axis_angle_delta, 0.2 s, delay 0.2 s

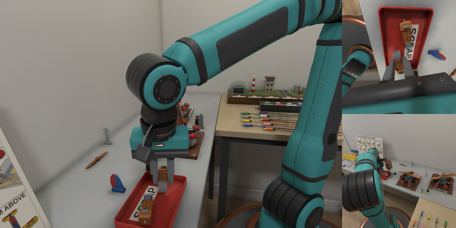R 72 424 57, 16 -7 -98, 39 92 0, 21. Camera -307 548 341, 88 -34 -32, -37 -93 -3

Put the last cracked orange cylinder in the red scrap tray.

position: 0.0 0.0 -3.3; rotation: 0.98 -0.20 -0.03 0.1; gripper: 0.0
